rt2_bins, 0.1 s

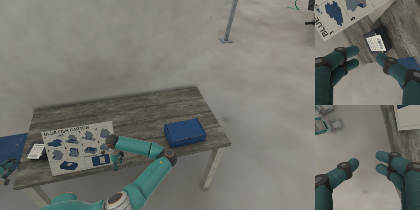R 385 -242 141, 0 0 -100, 95 -31 0, 26, tips 0 -22 145, 12 21 146, -12 21 146. L 452 290 243, 72 -33 -60, -36 56 -74, 26, tips 0 22 145, 12 -21 147, -12 -21 146. Base. Camera -282 -291 1236, 70 -20 -69, -26 -97 2

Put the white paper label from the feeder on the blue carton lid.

0 128 128 128 128 128 128 202 128 128 128 128 128 128 128 128 128 135 130 117 118 125 137 200 128 128 128 128 128 128 128 128 128 128 128 128
